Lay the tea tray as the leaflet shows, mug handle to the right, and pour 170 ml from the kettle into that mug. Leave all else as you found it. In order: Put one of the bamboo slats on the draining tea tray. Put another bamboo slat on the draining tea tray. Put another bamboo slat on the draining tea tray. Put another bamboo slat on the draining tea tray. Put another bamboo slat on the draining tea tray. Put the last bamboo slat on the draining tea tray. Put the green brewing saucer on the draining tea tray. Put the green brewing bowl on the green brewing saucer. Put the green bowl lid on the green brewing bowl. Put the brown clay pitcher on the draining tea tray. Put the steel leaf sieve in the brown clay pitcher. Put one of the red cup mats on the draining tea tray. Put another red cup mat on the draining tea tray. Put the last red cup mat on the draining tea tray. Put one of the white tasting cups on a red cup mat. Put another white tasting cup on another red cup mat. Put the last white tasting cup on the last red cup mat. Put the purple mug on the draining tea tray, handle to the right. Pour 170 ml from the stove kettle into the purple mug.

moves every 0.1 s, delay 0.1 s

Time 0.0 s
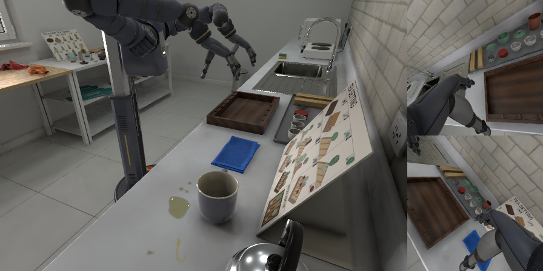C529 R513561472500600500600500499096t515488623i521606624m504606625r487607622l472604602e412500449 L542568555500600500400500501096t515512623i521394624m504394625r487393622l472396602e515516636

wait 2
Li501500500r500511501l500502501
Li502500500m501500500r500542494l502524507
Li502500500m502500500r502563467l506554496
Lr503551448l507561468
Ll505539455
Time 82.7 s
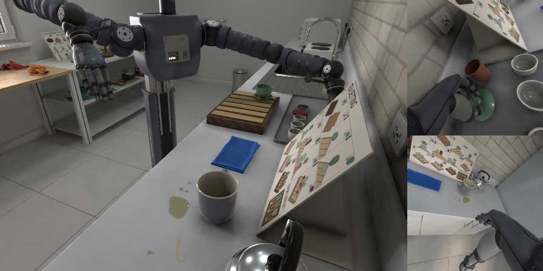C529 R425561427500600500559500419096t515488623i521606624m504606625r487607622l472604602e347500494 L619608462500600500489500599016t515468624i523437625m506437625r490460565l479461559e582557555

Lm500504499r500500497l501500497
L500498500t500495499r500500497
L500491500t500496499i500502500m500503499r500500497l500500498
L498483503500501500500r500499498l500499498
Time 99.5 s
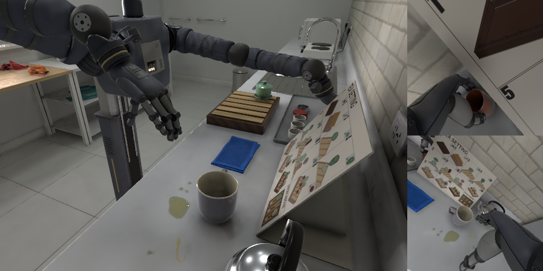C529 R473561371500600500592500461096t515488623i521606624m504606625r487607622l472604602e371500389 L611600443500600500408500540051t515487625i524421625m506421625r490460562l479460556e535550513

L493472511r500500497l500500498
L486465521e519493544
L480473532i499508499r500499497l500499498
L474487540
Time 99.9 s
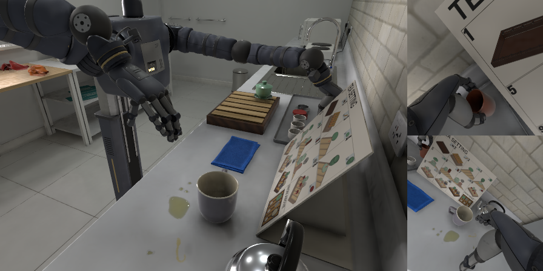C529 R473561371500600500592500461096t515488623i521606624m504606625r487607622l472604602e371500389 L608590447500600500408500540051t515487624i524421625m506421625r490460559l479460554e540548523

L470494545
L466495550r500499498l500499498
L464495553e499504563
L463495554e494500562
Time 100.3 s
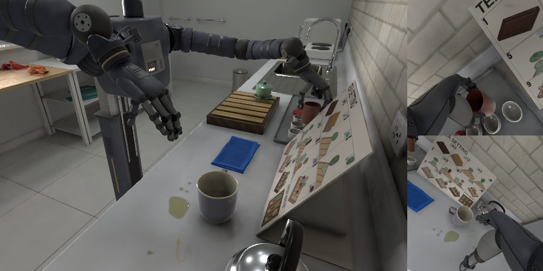C529 R473561371500600500592500461096t515488623i521606624m504606625r487607622l472604602e371500389 L595586465501600500408501540051t515487624i524421625m506421625r490459557l478459552e543552550

L463495554r499498499e490498558
L463495554
L463495554
L464495554
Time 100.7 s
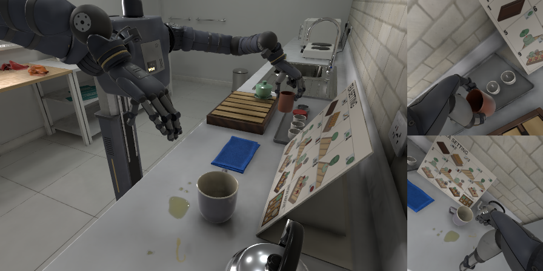C529 R473561371500600500592500461096t515488623i521606624m504606625r487607622l472604602e371500389 L579584488501600500408501540051t515487624i524421625m506421625r490457555l478458551e539551576

L465496552
L467499548
L474504537
L486510521
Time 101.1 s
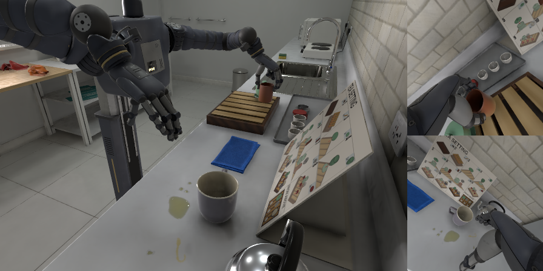C529 R473561371500600500592500461096t515488623i521606624m504606625r487607622l472604602e371500389 L564582510501600500408501540051t515487624i524421625m506421625r490457555l478458551e527549599

L495512507
L499507501
hold
hold
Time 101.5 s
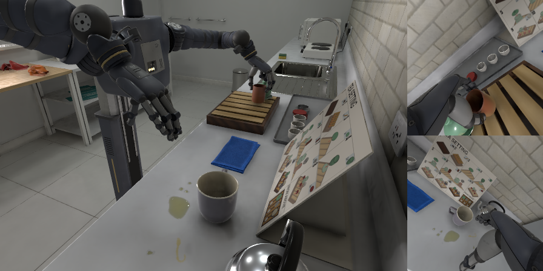C529 R473561371500600500592500461096t515488623i521606624m504606625r487607622l472604602e371500389 L560586515500600500408500540051t515487624i524421625m506421625r490457555l478458551e522549605

hold
hold
L501503500500500502500
L501506499500500504500
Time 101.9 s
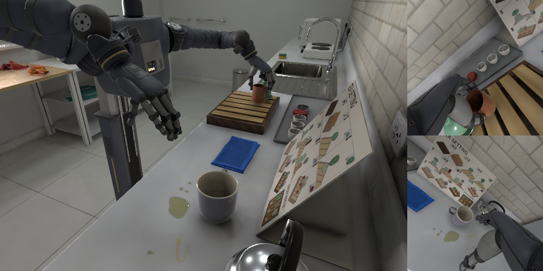C529 R473560371500600500592500461096t515488623i521606624m504606625r487607622l472604602e371500389 L560586516500600500408500540051t515487624i524421625m506421625r490457555l478458551e522549605

L500508499
L500509500t500489499i499506500m500506499
L500508501t500496500i500502500m500502500
L500505501t500501500i500499500m500499500
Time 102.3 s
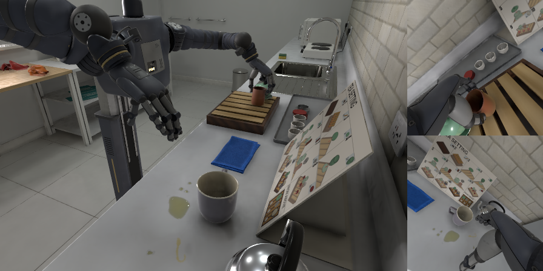C529 R473561371500600500592500461096t515488623i521606624m504606625r487607622l472604602e371500389 L560589515496600500409497540051t515487624i524421625m506421625r490457555l478458551e522550604

Lt500502500i500498500m500498500
L500501500t500503500i500496500m500496500
Lt500504500i500496500m500495500
Lt500509500i500491500m500491500r500502504l500501504
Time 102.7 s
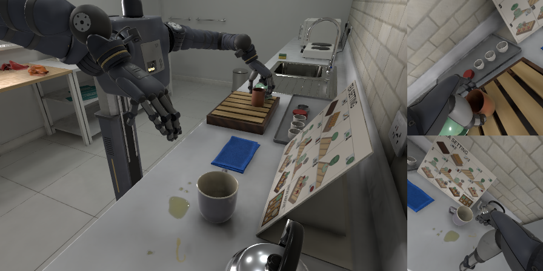C529 R473561371500600500592500461096t515488623i521606624m504606625r487607622l472604602e371500389 L560591516496600500409497540056t515490625i524419626m506419626r490457555l478458551e522550605

Lt500506500l500501503
Lr500502507l501502506
L500498500r500500504l500500503
L500492500r500500502l500499503
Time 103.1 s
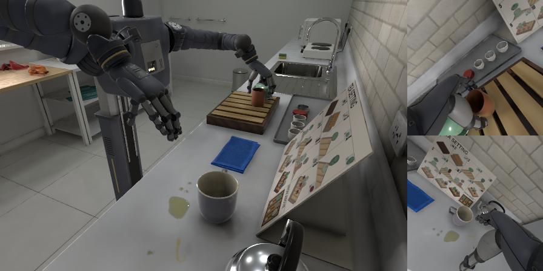C529 R473561371500600500592500461096t515488623i521606624m504606625r487607622l472604602e371500389 L560591515496600500409497540071t515497625i524410626m506410626r490459560l478460554e522550605

L502483500t500497500i500503500m500504500r500501504l501501503
L509471501t500496500i500504500m500505500e505488496
L520464503t500496500i500504500m500505500l501501502
L538480504t500496500i500504500m500503500
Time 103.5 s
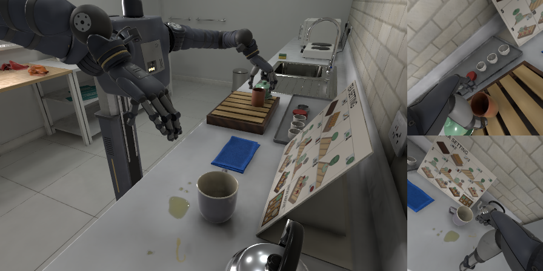C529 R473561371500600500592500461096t515488623i521606624m504606625r487607622l472604602e371500389 L562583516496600500408497540067t515495625i524412626m506413626r490460565l479461559e523548604

L553504506500500499500t500496500i500503500
L559520507i500501500m500503499
L559527507500500498500i500501500m500501500
L558530507t500496500i500502500m500502500
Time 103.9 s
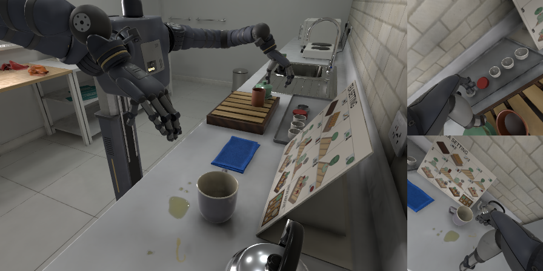C529 R473561371500600500592500461096t515488623i521606624m504606625r487607622l472604602e371500389 L582581518497600500408497540059t515490625i524416626m506417625r490460566l479461560e526548600

L556530507500500498500t500499500i500501500m500499500
L551531506500500498500e511509480
L543531505t500502500
L527525504500500498500
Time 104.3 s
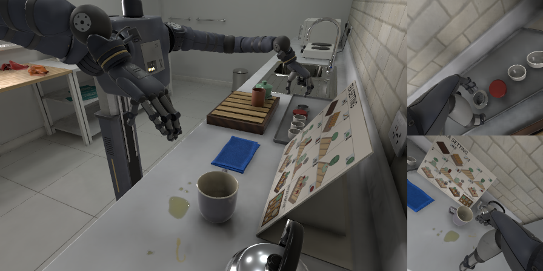C529 R473561371500600500592500461096t515488623i521606624m504606625r487607622l472604602e371500389 L606594521498600500409498540056t515488625i524417626m506417625r490460566l479461560e531553591

L511520502t500501500
L503511501
hold
hold
